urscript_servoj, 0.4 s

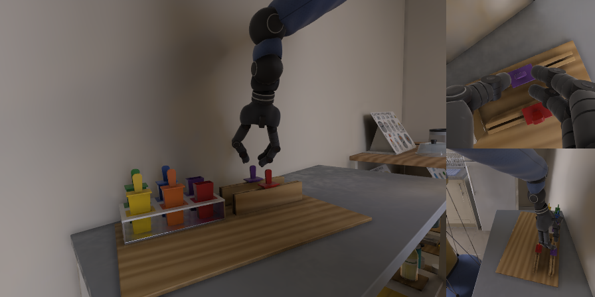R joints 101 18 -123 99 -59 -18 -74, 859 -61 143, 41 -8 -91, -43 -90 -11, 26, tips 0 -25 177, 15 24 178, -15 23 178. Torso joints 852. Camera 246 342 256, 89 -43 -11, -44 -90 -5
servoj([1.7688, 0.3195, -2.1532, 1.7236, -1.0355, -0.3211, -1.2923])
rq_move(211)
set_thumb([0.000, -0.025, 0.177])
set_index([0.015, 0.024, 0.178])
set_middle([-0.015, 0.023, 0.178])
set_torso([0.852])

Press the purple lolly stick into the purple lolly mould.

servoj([1.7358, 0.3096, -2.1625, 1.6946, -1.0141, -0.3386, -1.3077])
